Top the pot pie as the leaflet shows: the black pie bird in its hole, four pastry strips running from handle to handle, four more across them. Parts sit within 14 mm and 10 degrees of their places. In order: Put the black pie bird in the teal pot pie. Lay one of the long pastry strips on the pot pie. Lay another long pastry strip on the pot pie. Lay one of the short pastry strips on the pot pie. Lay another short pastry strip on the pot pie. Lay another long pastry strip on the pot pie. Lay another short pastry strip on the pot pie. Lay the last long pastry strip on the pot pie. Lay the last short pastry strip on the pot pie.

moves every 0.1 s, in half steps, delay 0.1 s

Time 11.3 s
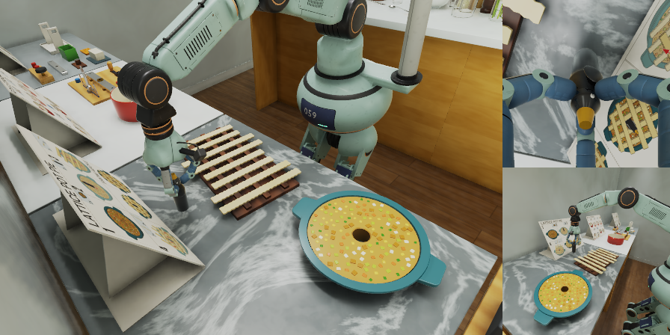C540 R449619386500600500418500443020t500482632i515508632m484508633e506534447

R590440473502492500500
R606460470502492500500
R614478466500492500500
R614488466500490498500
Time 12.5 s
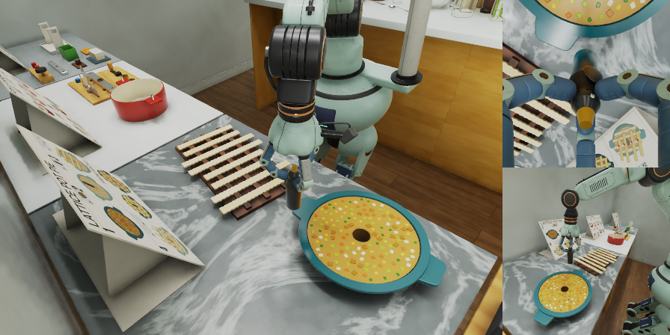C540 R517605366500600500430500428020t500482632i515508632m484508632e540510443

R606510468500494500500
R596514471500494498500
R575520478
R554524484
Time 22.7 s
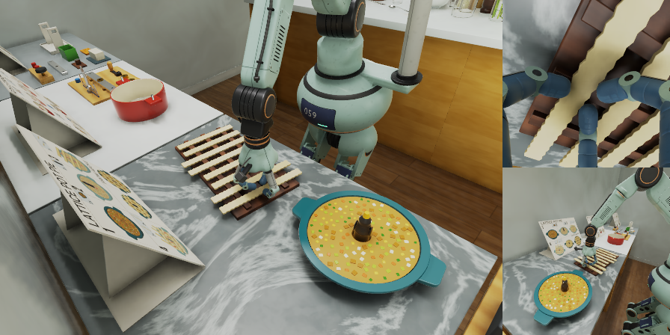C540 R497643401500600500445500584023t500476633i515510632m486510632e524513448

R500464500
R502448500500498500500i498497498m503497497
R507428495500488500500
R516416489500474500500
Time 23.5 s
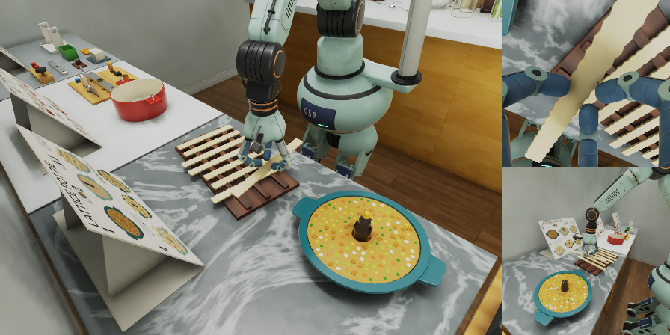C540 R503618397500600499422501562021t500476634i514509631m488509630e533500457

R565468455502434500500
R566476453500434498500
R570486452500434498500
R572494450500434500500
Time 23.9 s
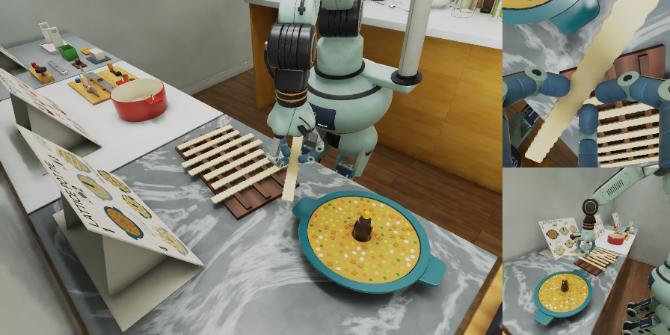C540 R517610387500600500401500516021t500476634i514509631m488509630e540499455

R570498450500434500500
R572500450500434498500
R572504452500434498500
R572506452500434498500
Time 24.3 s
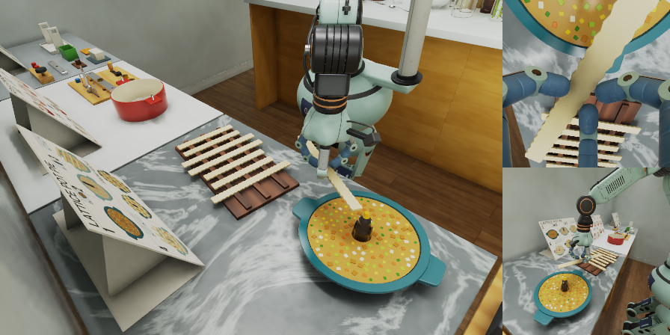C540 R532609376500600500406500466021t500476634i514509631m488509630e546501449

R572510450500440498500
R568514452500450500500
R558520461500470500500
R545524471500486498500
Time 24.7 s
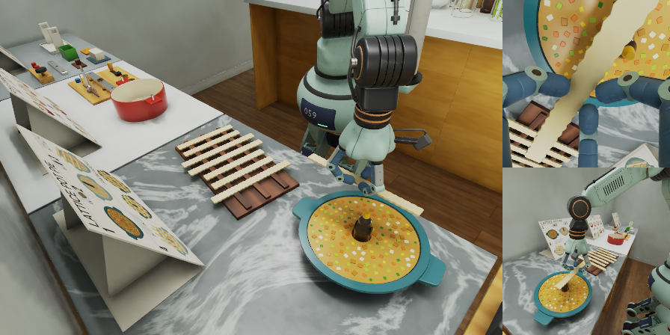C540 R548611366500600500430500428021t500476634i514509631m488509630e553507442

R525524483
R507520495
R500512500498500500500
hold
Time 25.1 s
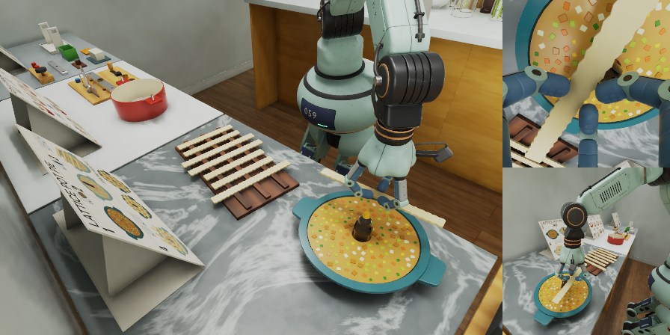C540 R554616362500600500435500424021t500476634i514509631m488509630e556512437

hold
R500508500
R500518500
R500536500
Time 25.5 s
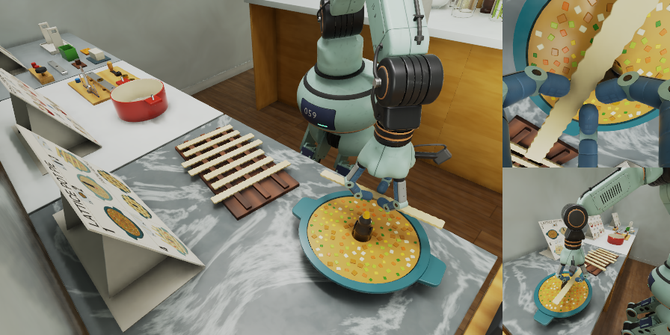C540 R554617361500600500435500424021t500476634i514509631m488509630e556512437

R500548500
R500552500
R502550500
R502542502
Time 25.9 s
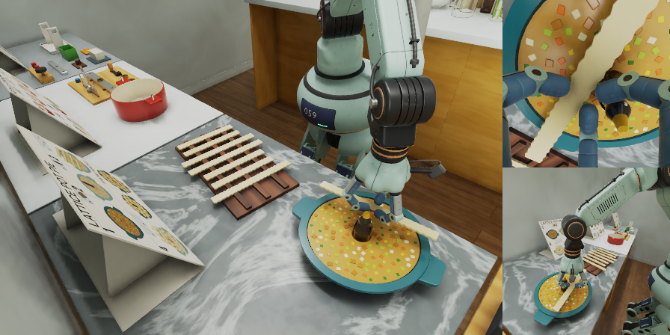C540 R554625361500600500435500424021t500476634i514509631m488509630e556516434

R500530500
R500520500
R500512500
R500506500
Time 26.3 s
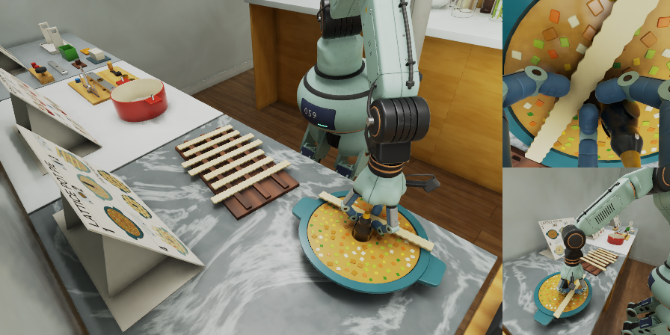C540 R555634361500600500435500424021t500476634i514509631m488509630e555520431

Ri499498499m501497499
Rt500502498i502499500m497499500
Rt500497499i508503501m490502502
Rt500494501i512505502m486505502
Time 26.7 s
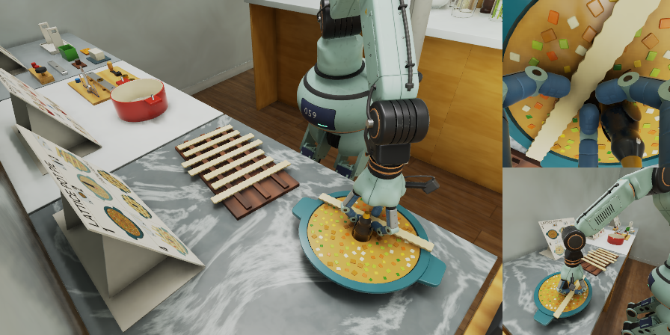C540 R555634361500600500435500424021t500476633i514510631m488510630e555520431

Rt500493502i511505502m487505502
Rt500496500m493504501
hold
R497500496
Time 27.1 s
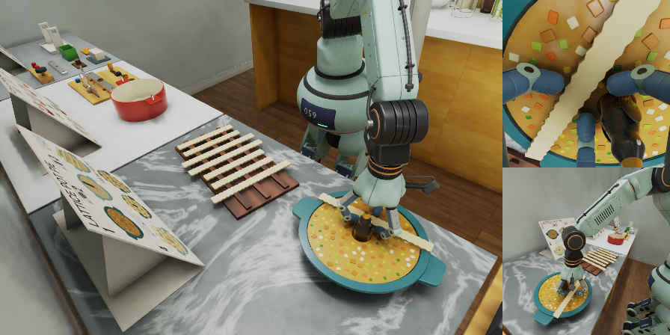C540 R555635361500600500435500424043t500470634i525515633m475514633e555520431

R495500493
R492502491
R492502489
R492500491
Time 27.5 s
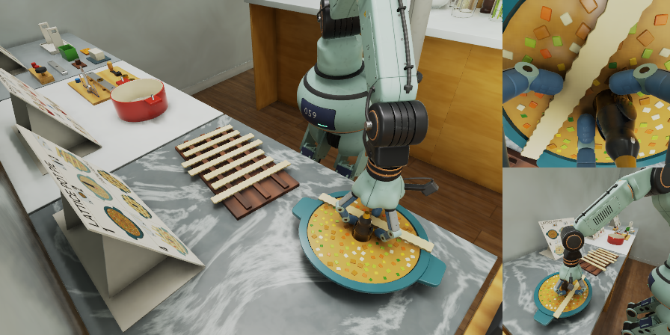C540 R554635360500600500435500424044t500470632i526515633m474515633e555521430

R495500493
R497500496
hold
hold
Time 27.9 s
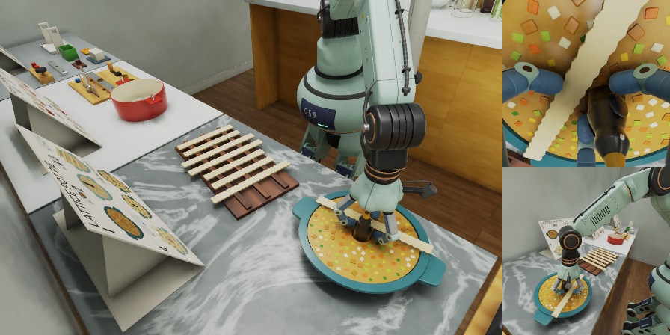C540 R552635359500600500435500424044t500470632i526515633m474515633e554522430

hold
R500490500
R500476500
R500452500
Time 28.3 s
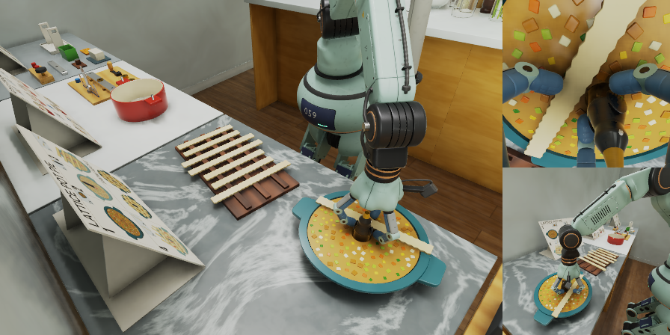C540 R552634359500600500435500424044t500470632i526515633m474515633e554522430

R496432501
R485418515
R469414530500496500500
R445434553502484500500
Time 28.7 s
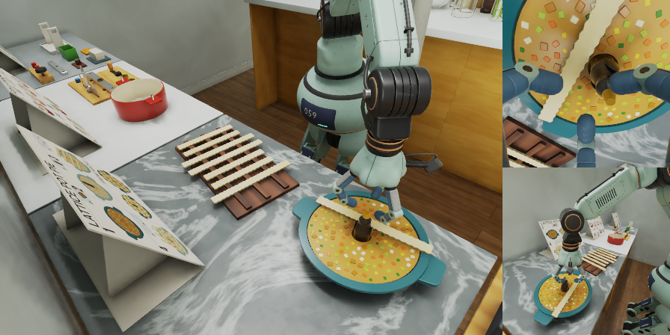C540 R550618361500600499435499424044t500470632i526515633m474515633e554514435

R426460571502474500500
R417480579502466500500
R416488583502460500500
R416494583502458500500
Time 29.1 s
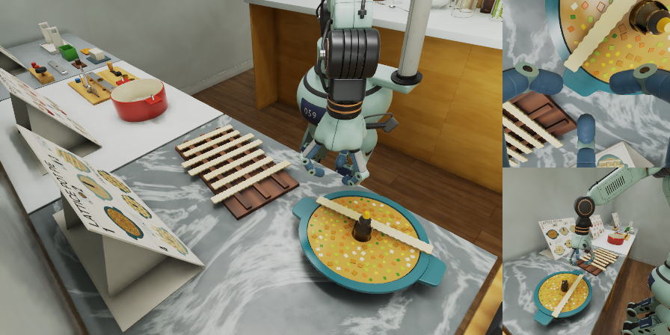C540 R534610376500600499453499412044t500470632i526515633m474515633e548502448

R416498583500458500500
R414500584500458500500
R416500581502458502500
R416500581502458502500
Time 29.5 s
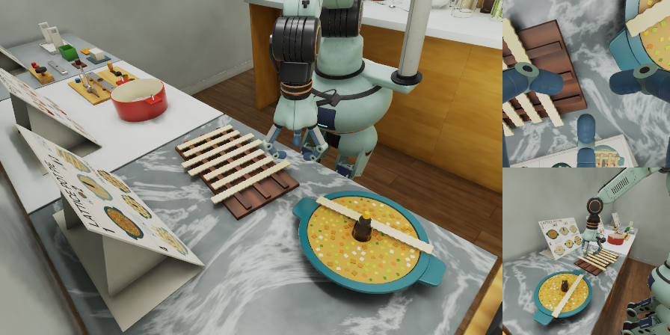C540 R515609395501600499483499401044t500470632i526515633m474515633e541496459

R416502583502458500500
R416504583502458500500
R416508581500456502500
R418518581500458502500
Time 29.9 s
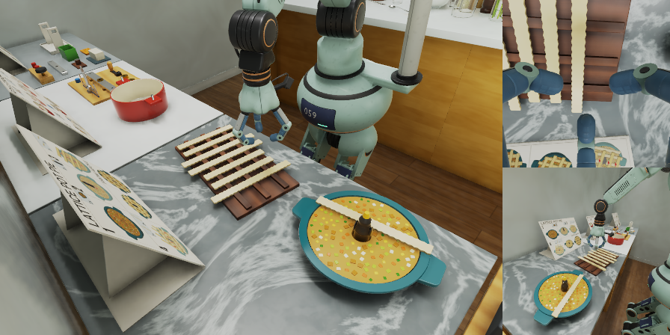C540 R499610411501600499512499401044t500470632i526515633m474515633e535493468

R419530578502458500500
R424550573502458500500
R435568563500462502500
R452580548500474502500
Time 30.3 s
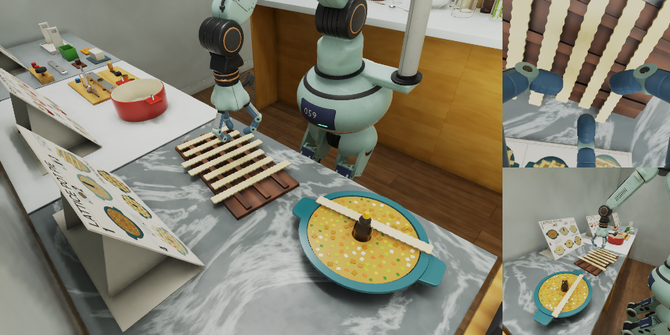C540 R480618429501600499546499411044t500470632i526515633m474515633e526494472

R471582528500486502500
R484574513500492502500
R493562505
R498542502
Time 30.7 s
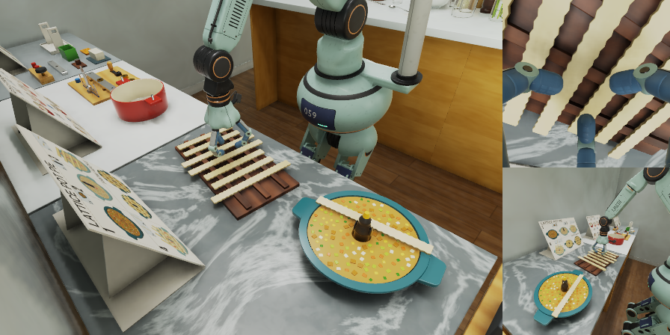C540 R474635435501600500555499416044t500470632i526515633m474515633e516503468

R500524500
R502510500
hold
hold
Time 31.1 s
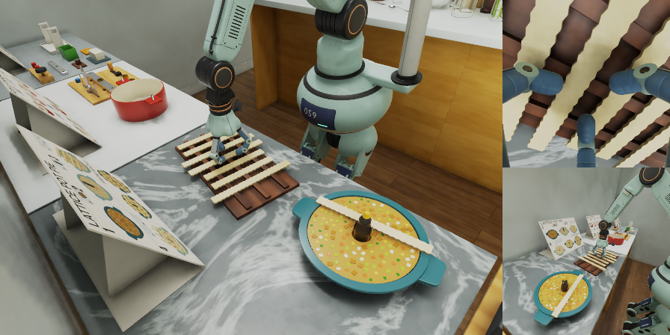C540 R474640435500600500555500416044t500470632i526515633m474515633e513506466

hold
R500506502
R501512504
R500514502
R500512500
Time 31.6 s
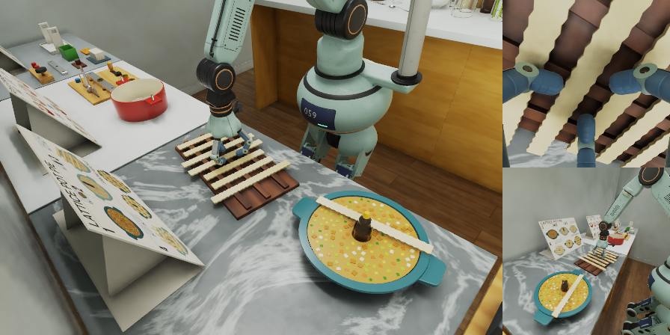C540 R474641436500600500555500416044t500470632i526515633m474515633e512507466

R500506500500498500500
hold
hold
Rt500503500i495498500m504497500
hold
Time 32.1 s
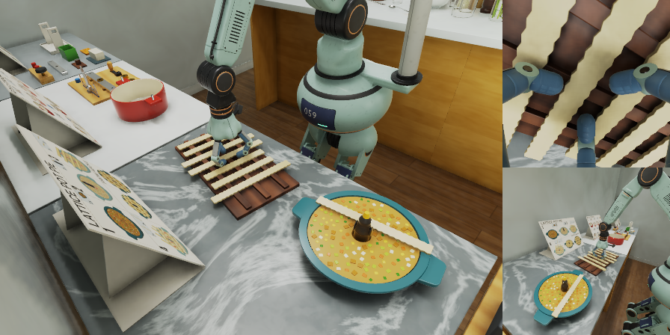C540 R474642436500600500555500417044t500470632i526515633m474515633e512508465

Rt500503500i495497500m504497500
Rt500505500i496497500m505498500
Ri496497500m505498500
Rt500504500i495497500m505498500
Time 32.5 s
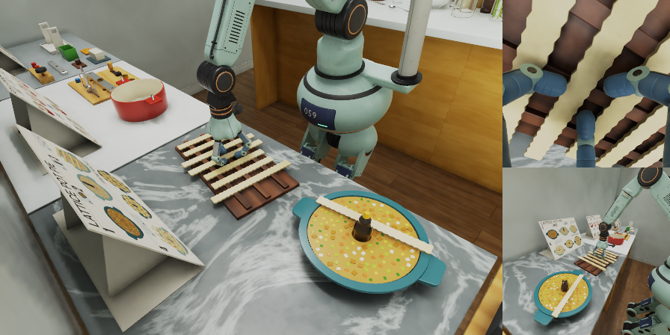C540 R474642436500600500555500417034t500474632i521512633m479512633e512508465

Rt500503500i495497500m504497500
Rt500499500i500500499m504497500
Rm505497500
R500502500t500501499i498499499m501499499
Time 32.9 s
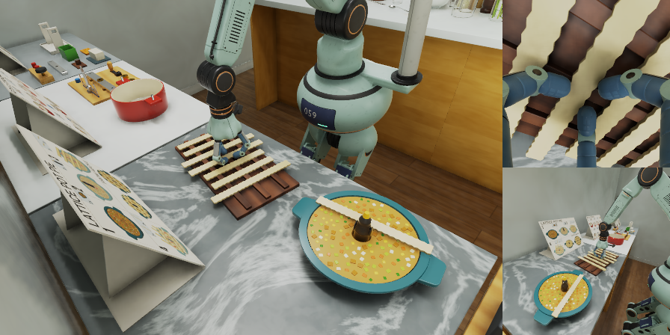C540 R474642436500600500555500417026t500476633i517510633m483510633e512508465

Rt500504498i495497498m502498497
Rt500506497i493496497m503497496
hold
Ri497496498m503496498
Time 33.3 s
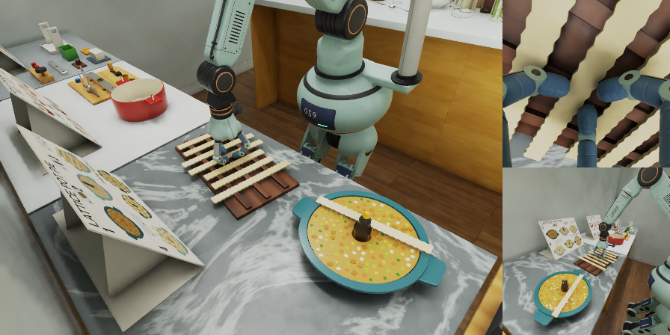C540 R474643436500600500555500417023t500476633i515510632m486510632e512508465

Rt500506498m502496499
Ri500496499m501496499
hold
R500500500
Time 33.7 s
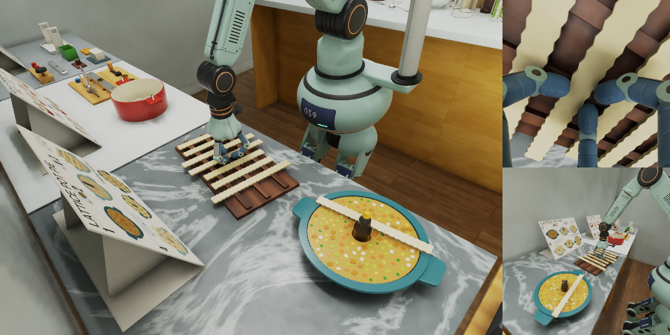C540 R474643436500600500555500417021t500476633i513510631m487509631e512508465

R500492500
R500480500t500506497i500495499m500495499
R500462500i497497498m502497498
R504444497
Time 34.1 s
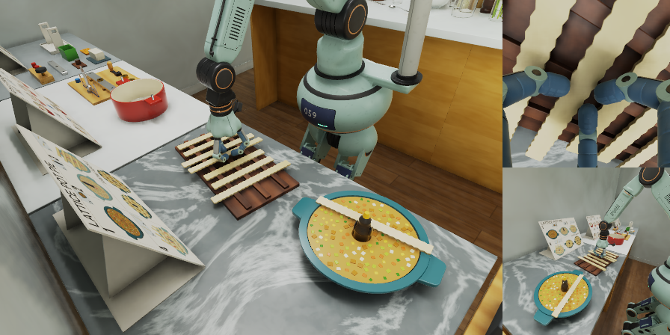C540 R474639436500600500555500417021t500476634i513509631m487509631e513506466

R510424488500494500500
R518410476500484500500
R533410457500466500500
R549420436502450500500
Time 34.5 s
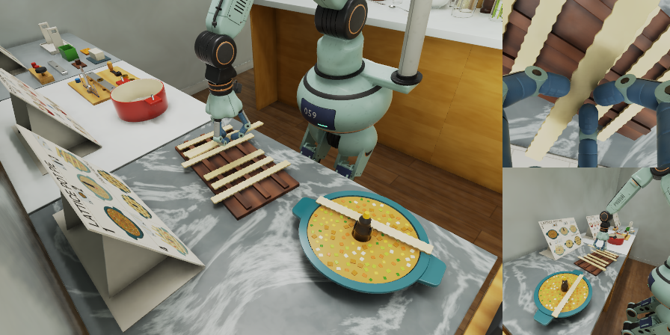C540 R477622432500600499563500422020t500476634i511509630m488509631e521498471

R560438419502442500500
R566458410500438498500
R571474405500438498500
R575486404500438498500
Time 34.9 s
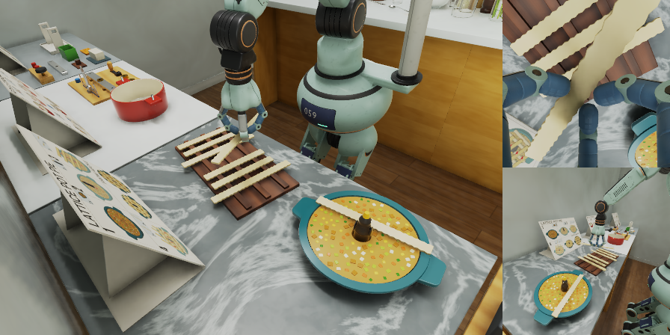C540 R491610414500600500590500457020t500476634i511509630m488509631e531493469

R575496404500438498500
R575500404500438498500
R575500402498438498500
R575500402498436498500
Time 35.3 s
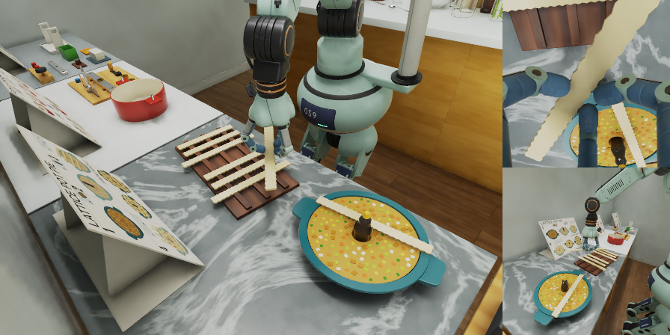C540 R508609393500600501600500503020t500476634i511509630m488509631e536497460

R575502402498436498500
R575502402498438498500
R573504405498440500500
R573508405500442500500
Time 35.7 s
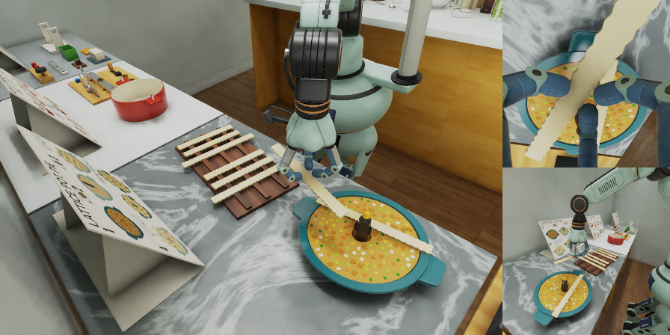C540 R522609374500600500590500544020t500476634i511509630m488509631e542504447

R570512409500452498500
R564516419498464498500
R549520436498480498500
R536524454498492500500
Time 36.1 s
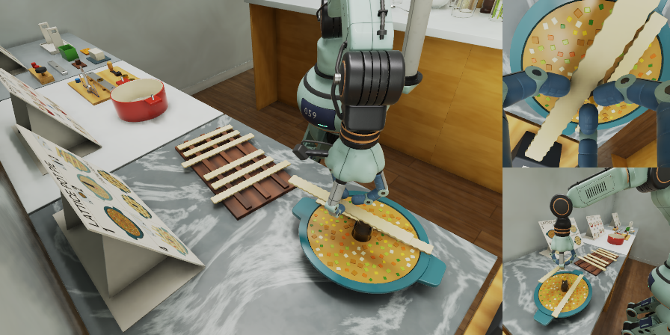C540 R539611353500600501566500575020t500476634i511509630m488509631e549517434

R519524474
R508520488
hold
R498502500
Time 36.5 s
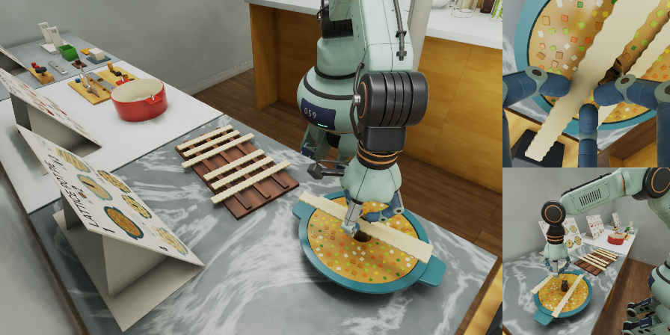C540 R543616348500600500565500576020t500476634i511509630m488509631e551524429

hold
hold
R500508500
R500520500
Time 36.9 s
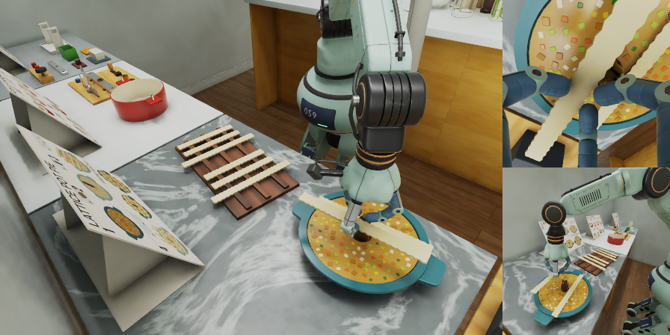C540 R543616348500600500565500576020t500476634i511509630m488509631e551524429

R498536498
R498550498
R500554500
R500550500
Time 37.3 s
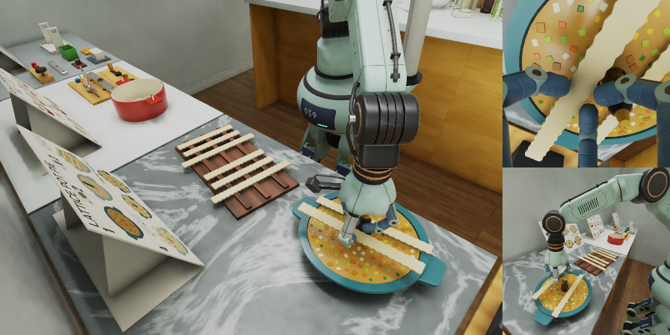C540 R542625347500600500565500576020t500476634i511509630m488509631e551528427

R500542500
R500532500
R500522500
R500512500
